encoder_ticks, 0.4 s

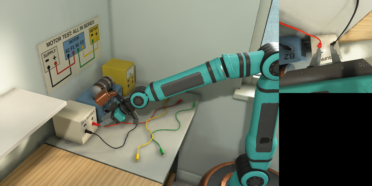R joints -14 -1 116 11 14 -14, 767 181 95, 74 23 -63, -30 95 -1, 30. Camera 270 1042 854, 29 -80 -52, -94 -34 0
1893,2042,3370,2175,2202,1894,30

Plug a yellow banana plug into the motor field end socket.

1927,2022,3390,2600,2306,1355,30
